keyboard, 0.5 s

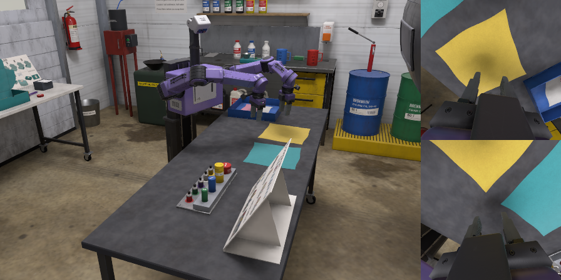R 245 672 1850, -4 99 10, 45 10 -89, 47. L 424 673 1940, -5 99 10, -45 -11 89, 47. Base. Camera 817, -1 40 92, 100 2 0

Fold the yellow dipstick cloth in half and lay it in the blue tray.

L> a1 r1 s1 B 46 3 7.0
